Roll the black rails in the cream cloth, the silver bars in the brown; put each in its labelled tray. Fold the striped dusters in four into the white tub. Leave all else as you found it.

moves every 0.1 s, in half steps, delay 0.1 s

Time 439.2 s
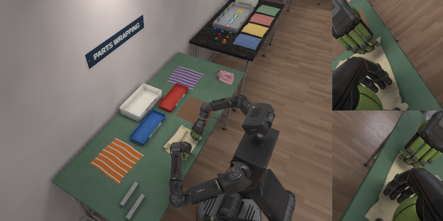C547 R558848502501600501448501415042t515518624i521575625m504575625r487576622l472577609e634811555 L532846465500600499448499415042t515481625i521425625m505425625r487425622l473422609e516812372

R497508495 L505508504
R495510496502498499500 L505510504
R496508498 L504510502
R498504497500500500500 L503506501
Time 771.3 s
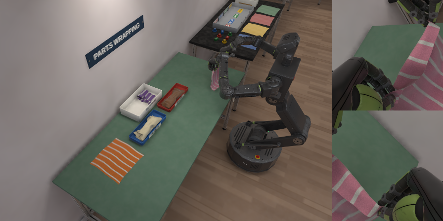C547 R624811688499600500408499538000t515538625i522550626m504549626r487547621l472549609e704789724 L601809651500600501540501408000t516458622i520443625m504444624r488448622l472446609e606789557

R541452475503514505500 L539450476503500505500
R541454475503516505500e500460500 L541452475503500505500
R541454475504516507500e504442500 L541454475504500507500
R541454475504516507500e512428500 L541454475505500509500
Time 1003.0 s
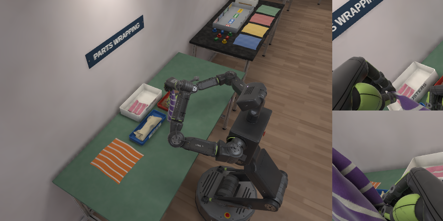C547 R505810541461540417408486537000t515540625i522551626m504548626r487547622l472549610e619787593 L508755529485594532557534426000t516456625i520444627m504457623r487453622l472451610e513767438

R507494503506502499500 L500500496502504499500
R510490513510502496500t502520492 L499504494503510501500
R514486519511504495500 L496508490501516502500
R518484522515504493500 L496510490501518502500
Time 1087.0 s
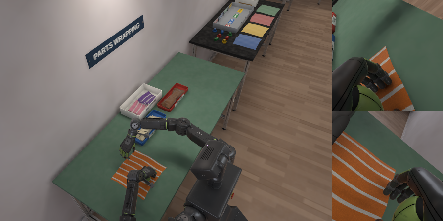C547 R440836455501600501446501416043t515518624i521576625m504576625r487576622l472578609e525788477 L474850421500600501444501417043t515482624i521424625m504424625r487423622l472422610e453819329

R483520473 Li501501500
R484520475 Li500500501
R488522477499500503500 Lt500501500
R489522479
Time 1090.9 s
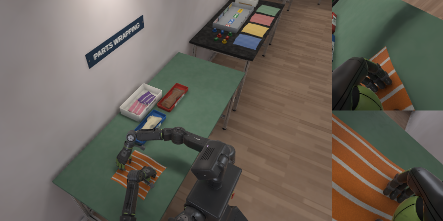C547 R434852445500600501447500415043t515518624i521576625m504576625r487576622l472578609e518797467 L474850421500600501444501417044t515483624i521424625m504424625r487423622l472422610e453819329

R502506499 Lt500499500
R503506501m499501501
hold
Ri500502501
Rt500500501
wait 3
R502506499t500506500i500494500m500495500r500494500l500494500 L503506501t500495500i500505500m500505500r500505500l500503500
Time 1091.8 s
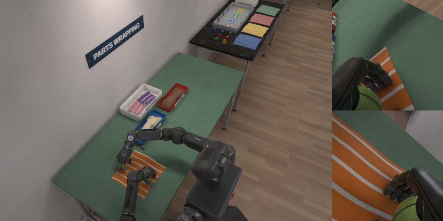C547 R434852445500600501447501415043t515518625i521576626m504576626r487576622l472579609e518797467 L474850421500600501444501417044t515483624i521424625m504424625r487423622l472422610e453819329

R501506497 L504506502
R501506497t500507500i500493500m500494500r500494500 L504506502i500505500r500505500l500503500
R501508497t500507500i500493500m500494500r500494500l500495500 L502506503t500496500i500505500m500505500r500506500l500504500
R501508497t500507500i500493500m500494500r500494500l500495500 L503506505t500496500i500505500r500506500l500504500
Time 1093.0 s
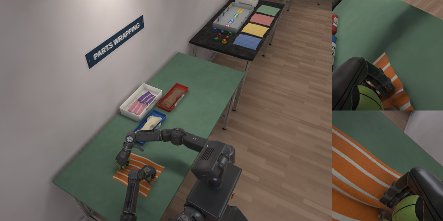C547 R433852443499600500447499415006t515534624i521555626m504557625r487555622l472560609e517797465 L475850423501600503444503417021t515477624i521440626m504441625r487443622l473438610e453820331

R502508496t500505500i500494499m500495500r500495500l500495500 L505506504t500499500i500506500m500505500r500506500l500506500
R501508494498500501500t501502500i500494499m500495500r500495500l501495500 L505504504501500497500i500506500m500505500r500506500l500506500
Rt501501500m500494500l501495500 L503506505502500496500i500506499m500505500r500505499l500506499
R501508497498500501500t501505499i500497499m500499499l501494500 L503506505i500507499m500505500l500506499
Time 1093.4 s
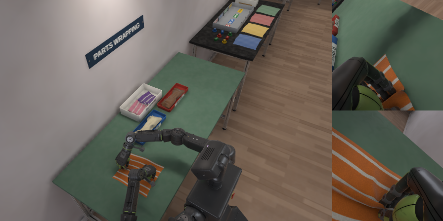C547 R432852442499600499447498415000t514535625i521550625m504551626r487549622l472554609e517798465 L476850424502600503445504417016t515479624i521447626m504447625r487451622l472445610e454820331

Rt502512496i500495498m501498498l500496500 Lm500505500l500505500
R503508498t502519494i499492497m501497498 L503504501t500493500i500501500m500501500
R503506498t503522492i499490496m501495498 Lt501485498i499503499m500501499
Lt501478495i499508497m501503498
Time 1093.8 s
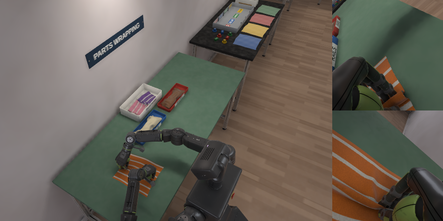C547 R432852442498600499447498416000t514536625i521549625m504550625r487548621l472549609e517798465 L476850425503600504445505417009t515476624i521452625m504451625r487453621l472451610e454821332

L502506499t502480495i499509496m501505498
L502504499i499509496
Lm500504499
Lt502486496
hold
Lt502485496
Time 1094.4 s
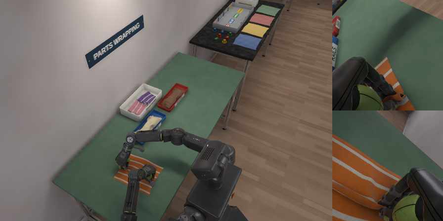C547 R432852442498600498447498416000t514537625i523548625m505549625r487548621l472549609e517798465 L476850425503600504445505417000t515467623i520452625m504454624r487453621l472451610e454821331

R503504501 L502500499
R503498501 L502496499m500504498
R503490498499498498500 L502488499498500501500t502485495
R503480498 L501480497
R503474498500500500500 L500474496499498503500
R504472500502500499500t502520493 L501472494498498504500
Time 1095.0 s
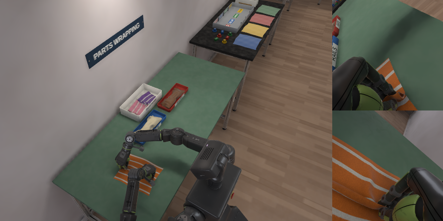C547 R432851441499600498447498415000t515537625i523549625m505549625r487548621l472549609e517797465 L476848424503600503445504417000t515466624i520452625m504454625r487453621l472451610e453820332

R503472498 L501474494497498502500
R502472499 L500474496
R502472499 L498472497498498501500
R502472499502500499500 L500472496497498502500
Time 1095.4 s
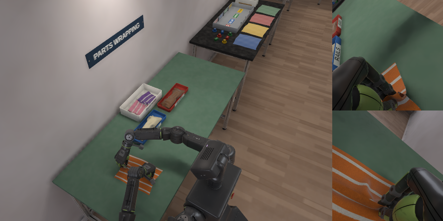C547 R432845441500600499447499415000t515538625i523549625m505549625r487548621l472549609e517794466 L475843423501600502446502416000t515466624i520452625m504454625r487453621l472451610e452817332

R503470498 L500470493
R503470498 L499470494
R503470498 L497470492
R502470496 L497470492
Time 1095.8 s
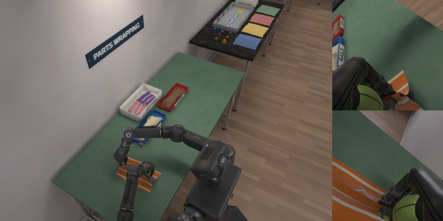C547 R432839441500600500447500415000t515538625i523549625m505549625r487548621l472549609e517791466 L475837422500600501447500416000t515466624i520452625m504454625r487453621l472451610e450814333

R501468497 L497470492
R500466496 L496468490
R501466494 L496466490
R501466494 L498468489
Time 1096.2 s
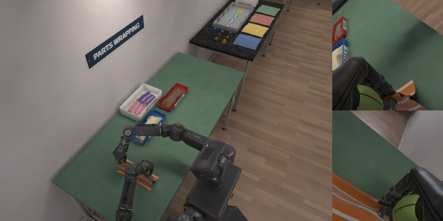C547 R432832441500600500447500415000t515538625i523549625m505549625r487548621l472549609e516788466 L474830420500600500446500416000t515466624i520452625m504454625r487453621l472451610e449810332

R501466494 L498466489
R500466493e493476493 L495464489
R500464493 L495466489
R501464494 L495466489
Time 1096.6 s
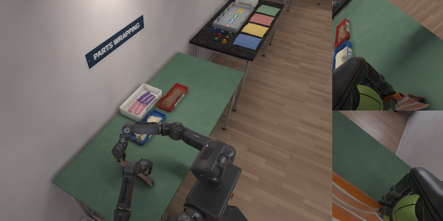C547 R431825439500600499447500415000t515538625i523549625m505549625r487548621l472549609e515784465 L472823418500600501446500416000t515466624i520452625m504454625r487453621l472451610e448807331

R501468494 L495468489
R501476497 L497476492
R501484497 L500484496
hold
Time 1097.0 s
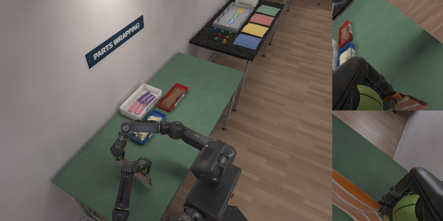C547 R431819438500600500447500415000t515538625i523549625m505549625r487548621l472549609e515780464 L471817415500600501446500416000t515466624i520452625m504454625r487453621l472451610e447804331

hold
hold
hold
hold
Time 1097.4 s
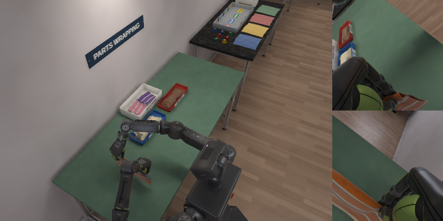C547 R430818438500600500447500415000t515538625i523549625m505549625r487548621l472549609e514780463 L471816415500600500446500416000t515466624i520452625m504454625r487453621l472451610e447803331

hold
R504498500 L504500502
hold
L503498501
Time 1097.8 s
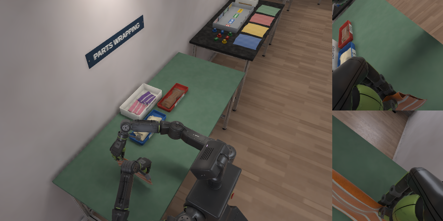C547 R431818438500600500447500415000t515538625i523549625m505549625r487548621l472549609e514780463 L471816415500600500446500416000t515466624i520452625m504454625r487453621l472451610e447803331

hold
hold
hold
hold
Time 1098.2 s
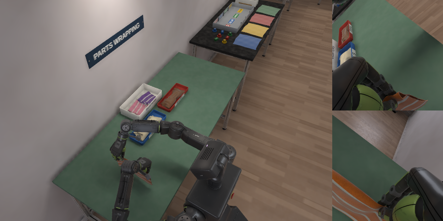C547 R431818438500600500447500415000t515538625i523549625m505549625r487548621l472549609e514780463 L471816416500600500446500416000t515466624i520452625m504454625r487453621l472451610e447803331

hold
hold
hold
hold
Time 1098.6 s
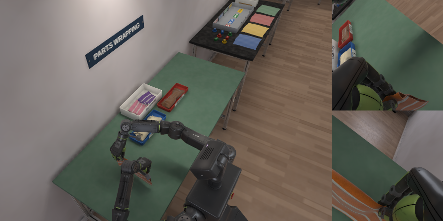C547 R431818438500600500447500415000t515538625i523549625m505549625r487548621l472549609e514780463 L471816415500600500446500416000t515466624i520452625m504454625r487453621l472451610e447803331

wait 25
R506498501503498498500 L506498501502500499500
R508500502505496497500 L508500502505500497500
R509500504507494493500 L508502502508500495500
R510502505509494492500 L509502504510500494500
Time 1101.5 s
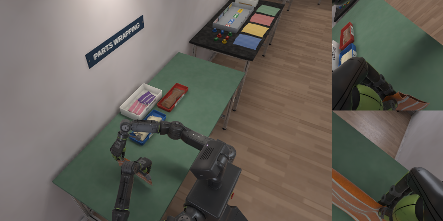C547 R432819439503600503450504414000t515538625i523549625m505549625r487548621l472549609e513779461 L472817416503600504447505416000t515466624i520452625m504454625r487453621l472451610e447805330

R512502504512492493500 L512502504512500493500
R513502506512492493500 L512502504513502494500
R513500506512492493500t502520493 L512502504513502494500
R512500504512492493500 L510502505512500493500
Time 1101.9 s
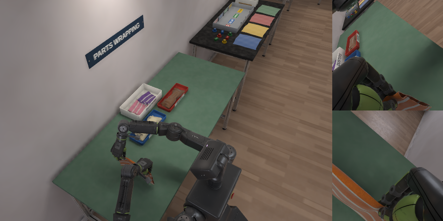C547 R433819440508599511455513412000t515538625i523549625m505549625r487548621l472549609e512777458 L474817417507599512446514417000t515466624i520452625m504454625r487453621l472451610e448808328

R512502504512494493500 L510502505510500494500
R512502504511494491500 L512502504510502494500
R513502506511492491500 L513502506512502493500
R512502504512492493500i497489495 L510502505512502493500
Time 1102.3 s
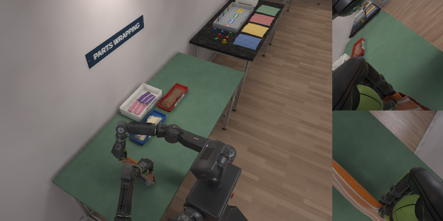C547 R435820442514597520461524411000t515538625i523549625m505550625r487548621l472549609e510775454 L476818419513597520447524419000t515466624i520452625m504454625r487453621l472451610e450812325

R512500504508494495500 L509502504508500495500
R511500503505496497500 L509502504505500497500
R508500502503498498500
L504498502502500499500
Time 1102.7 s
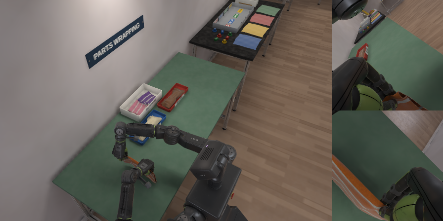C547 R437821443516595526466530411000t514539625i521551626m505550625r487548621l472549609e508775450 L478819420516595526447530421000t515466624i520452625m504454625r487453621l472451610e452816324

hold
hold
hold
hold
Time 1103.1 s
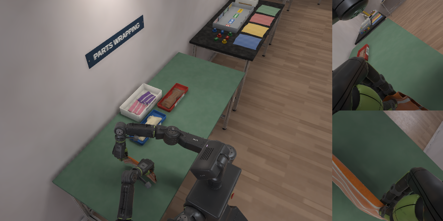C547 R437821443517595526466531411000t514539625i521551626m505550625r487548621l472549609e508775450 L478819420517595527447531421000t515466624i520452625m504454625r487453621l472451610e452816324

hold
R506498501
hold
hold
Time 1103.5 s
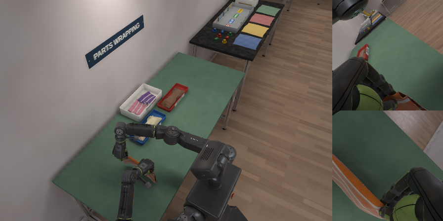C547 R437821443517595526466531411000t514539625i521551626m505550625r487548621l472549609e508775450 L478819420517595526447531421000t515466624i520452625m504454625r487453621l472451610e452816324

hold
hold
R507504503 L507504503
R511512507501502502500 L510512508
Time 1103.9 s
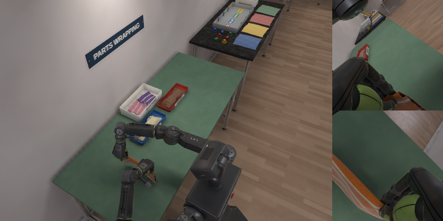C547 R437821443517595526466531411000t514539625i521551626m505550625r487548621l472549609e508775450 L478819420516595527447531421000t515466624i520452625m504454625r487453621l472451610e452816324

R513518513 L513518513499502503500
R513520518498504501500 L513522518
R515522517498504501500 L514524519
R516522518 L514522519
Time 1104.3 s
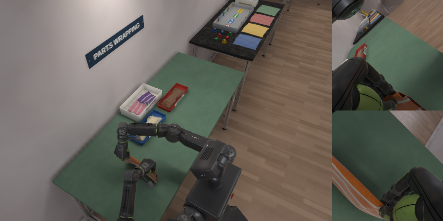C547 R439825446517595526464530412000t514539625i521551626m505550625r487548621l472549609e511777456 L480823423516595526446530421000t515466624i520452625m504454625r487453621l472451610e452818326

R515520521501502502500e511508526 L514520519
R515520521e516506525 L515520521
R517520520500502500500 L515520521
R517520523500502500500 L515520521
